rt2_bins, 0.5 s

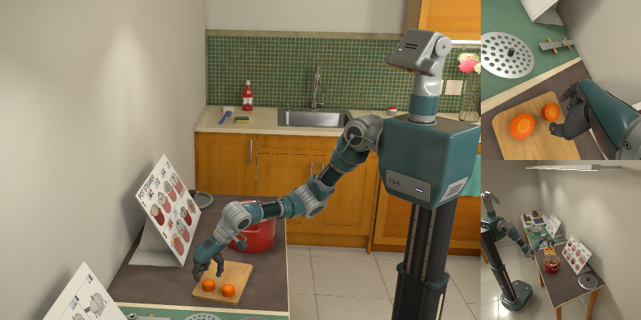R 476 -397 59, -14 -12 -98, 94 -34 -9, 32, tips 15 14 124, 15 79 125, 6 43 74, -10 40 66, -22 39 60. Base. Camera 1199 650 912, -59 -73 -34, -78 62 2

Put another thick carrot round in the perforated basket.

0 127 128 109 128 128 128 167 128 128 128 128 128 128 128 128 128 128 128 128 128 128 128 128 128 128
